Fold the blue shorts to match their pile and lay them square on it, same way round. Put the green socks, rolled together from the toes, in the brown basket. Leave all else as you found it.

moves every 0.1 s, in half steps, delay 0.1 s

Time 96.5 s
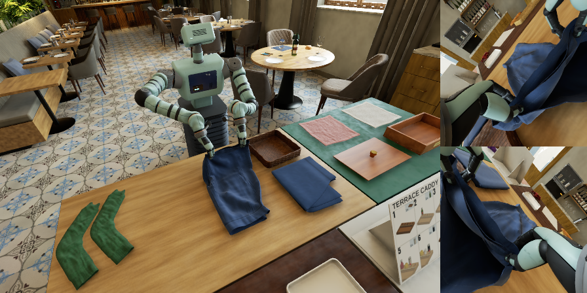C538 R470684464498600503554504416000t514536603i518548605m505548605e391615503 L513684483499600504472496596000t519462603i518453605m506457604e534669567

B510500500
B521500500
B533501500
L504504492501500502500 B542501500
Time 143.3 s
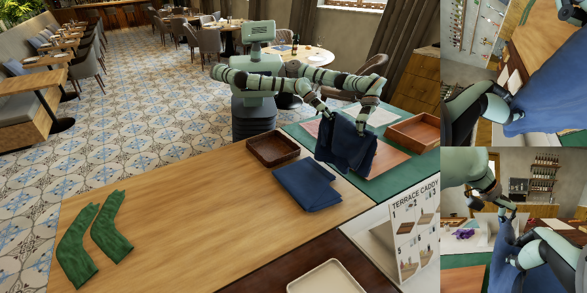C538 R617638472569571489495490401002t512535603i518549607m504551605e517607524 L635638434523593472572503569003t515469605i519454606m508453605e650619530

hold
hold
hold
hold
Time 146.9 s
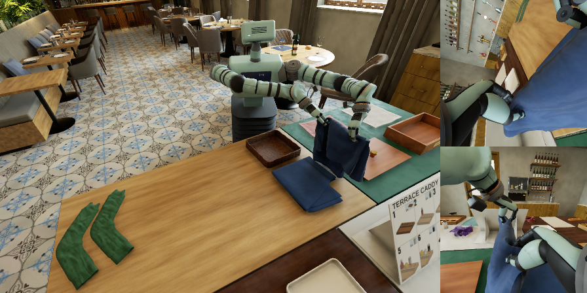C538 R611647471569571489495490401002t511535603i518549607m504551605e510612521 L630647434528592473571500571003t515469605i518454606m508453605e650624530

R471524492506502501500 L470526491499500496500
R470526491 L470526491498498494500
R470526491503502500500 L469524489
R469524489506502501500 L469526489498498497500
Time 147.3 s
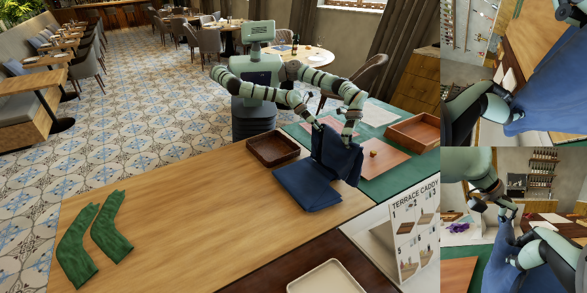C538 R606654469569572491494493400002t511535603i518549607m504551605e506615519 L623654431531591473570498571003t515469605i518454606m508453605e647627527

R470524491506502501500 L470526491496498495500
R470524491504502499500 L471524492
R473522491504502499500 L471522492498500497500
R474522492504502502500 L473520491496500495500
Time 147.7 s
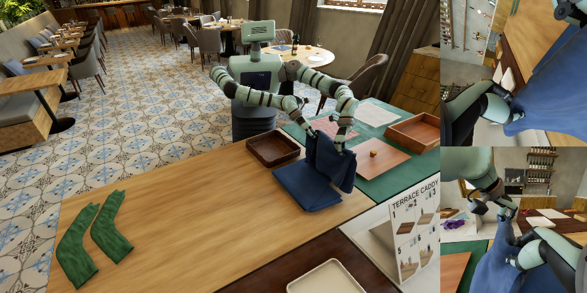C538 R600659466569572492492497400002t511535603i518549607m504551605e502618518 L618659429533590472569497572003t515469605i518454606m508453605e644629525

R474518492504502502500 L475518491
R475516494 L477518493498498497500
R479514496503500500500e492504499 L479516496
R482512496 L482512496
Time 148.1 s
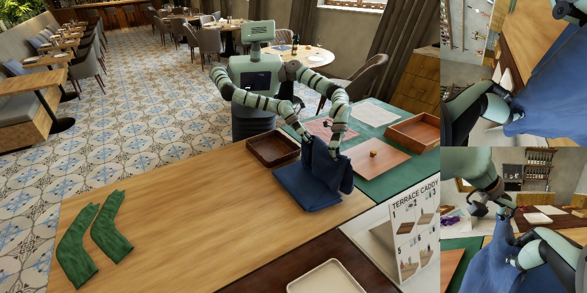C538 R595664463568573493491499400002t511535603i518549607m504551605e499620517 L613664426536589471568497573003t515469605i518454606m508453605e640631523

R487504500 L489504499499500498500
R494500502
hold
hold
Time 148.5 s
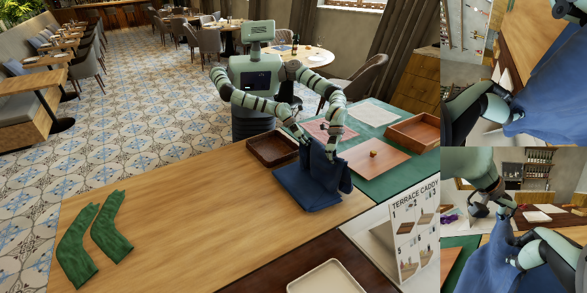C538 R593667462568573494491500400002t511535603i518549607m504551605e498621517 L611667425537588470568496573003t515469605i518454606m508453605e638632522

Rt507533479
R495496504 L497496502
R491502502502502499500 L492502499499500498500
R486508498 L486510498496500498500
R481514495 L482514496493500498500
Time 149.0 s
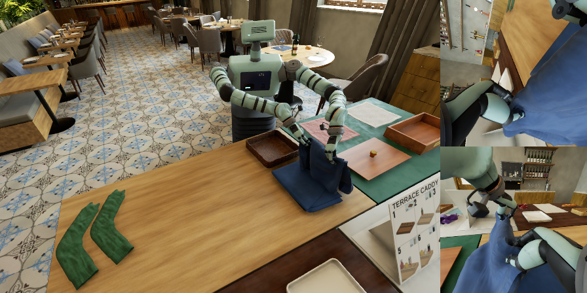C538 R592668462568573494490501401002t511535603i518549607m504551605e497622517 L610667425537588470568496573003t515469605i518454606m508453605e637633522

R478516494501500502500 L479518493493500498500
R478518494503502500500 L479518493493502498500
R478518494 L478518494493502498500
R481514495 L481514495495500496500
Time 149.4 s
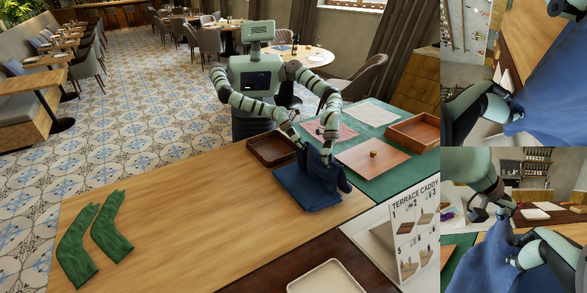C538 R588672460568573494489502401002t511535603i518549607m504551605e494624516 L606672423538586466569499573003t515469605i518454606m508453605e635636521

R483510498 L485512497495500496500
R488504501 L492504499
hold
R498496504
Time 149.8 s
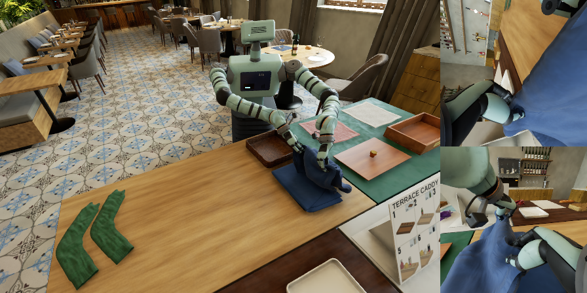C538 R586675459568573494489502401002t511535603i518549607m504551605e493626516 L603675422539584464569500573003t515469605i518454606m508453605e633637521

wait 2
L500496503
R502496506500500500500 L501496504 B501498500
R506494508 L506496505 B502496500
R507494509 L508496507 B502495500
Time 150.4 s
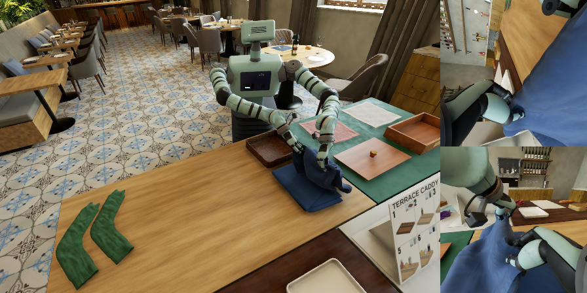C538 R586675459568573494489502401002t511535603i518549607m504551605e493626516 L603675422539584463569500573003t515469605i518454606m508453605e633637521

R509496508 L512496509 B503494500
R513494510 L516496511 B504493500
R517494512 L517496512 B505492500
R518496514e522496503 L520496512 B505490500
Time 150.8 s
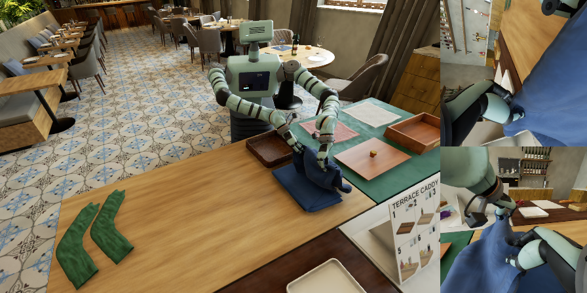C538 R586675459568573494489502401002t511535603i518549607m504551605e492626515 L603675422539584463569500573003t515469605i518454606m508453605e633638521

R519496515 L521496511 B505489500
R521494517 L521496514 B506488500
R524494517 L525494516 B507487500
R525496516 L527496515 B507486500
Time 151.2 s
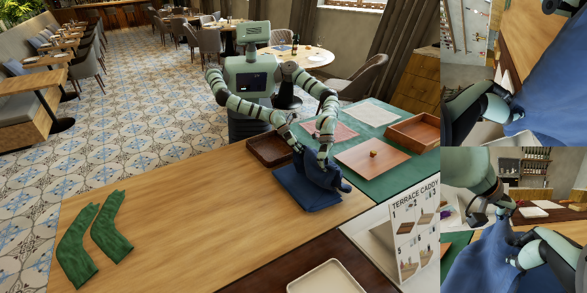C538 R586675459568573494489502401002t511535603i518549607m504551605e491626513 L603675422539584463569500573003t515469605i518454606m508453605e632638521

R528496516 L527496515 B507486500
R528494519 L528496516 B507486500
R528494519 L531494517 B507486500
R528496519 L529494518 B508486500
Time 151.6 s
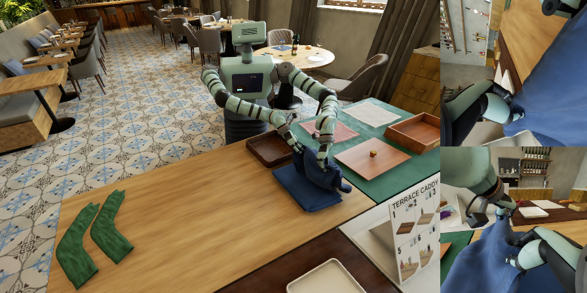C538 R586675459568573494489503401002t511535603i518549607m504551605e491627512 L603675422539584463569500573003t515469605i518454606m508453605e631637522

R526496518 L528496516 B508486500
R525496516 L527496515 B507486500
R525494516 L527496515 B507486500
R525494519e533496513 L528494516 B507487500
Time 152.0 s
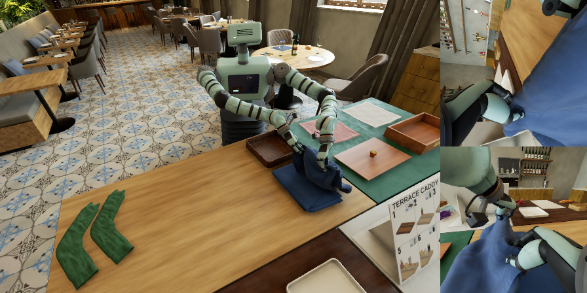C538 R586675459568573494489503401002t511535603i518549607m504551605e490628512 L603675422539584463569500573003t515469605i518454606m508453605e629637522

R524494517e530498512 L524496514 B506488500
R522496516e527502512 L524496514 B505489499
R519496515 L520496512 B505490499
R515494513 L519494511 B505491500
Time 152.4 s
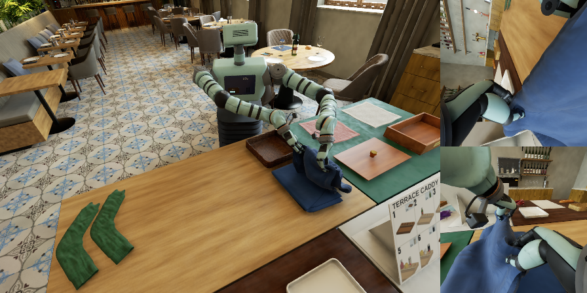C538 R586675459568573494488502401002t511535603i518549607m504551605e490627511 L603675422539584463569500573003t515469605i518454606m508453605e627636523

R513496510 L516496511 B505492501
R511496511 L512496509 B504493500
R509496511 L511496507 B503494500
R506494508 L508494507 B502496500
